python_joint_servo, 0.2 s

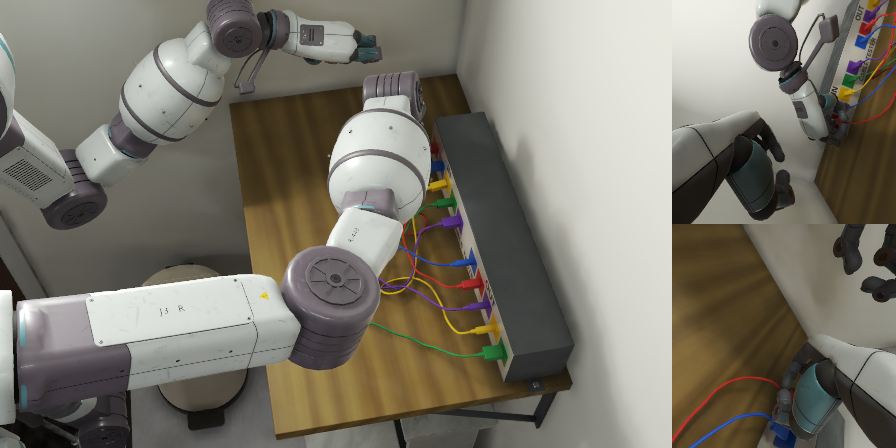R joints 88 -3 -94 66 62 -48 -24, 744 321 43, 44 -17 -88, 1 98 -19, 0, tips 27 46 133, 28 68 135, 9 54 92. L joints 19 17 20 125 24 -64 -43, 651 445 181, 56 42 -72, -81 45 -36, 5, tips 24 -40 133, 27 -77 135, 9 -54 93. Torso joints 533. Base. Camera 418 -640 1205, 10 58 -81, 98 -18 -1
right.servo_j([1.541, -0.054, -1.640, 1.145, 1.082, -0.835, -0.414])
right.gripper.move(0.000)
right.move_thumb(0.027, 0.046, 0.133)
right.move_index(0.028, 0.068, 0.135)
right.move_middle(0.009, 0.054, 0.092)
left.servo_j([0.325, 0.290, 0.349, 2.181, 0.421, -1.115, -0.750])
left.gripper.move(0.005)
left.move_thumb(0.024, -0.040, 0.133)
left.move_index(0.027, -0.077, 0.135)
left.move_middle(0.009, -0.054, 0.093)
torso.move(0.533)
base.move(0.000, 0.000, 0.000)

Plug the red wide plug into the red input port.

right.servo_j([1.537, -0.064, -1.634, 1.104, 1.103, -0.826, -0.452])
right.move_thumb(0.027, 0.066, 0.122)
right.move_index(0.032, 0.048, 0.122)
right.move_middle(0.009, 0.053, 0.089)
left.servo_j([0.328, 0.290, 0.346, 2.174, 0.420, -1.113, -0.751])
left.move_thumb(0.024, -0.039, 0.134)
left.move_index(0.026, -0.077, 0.135)
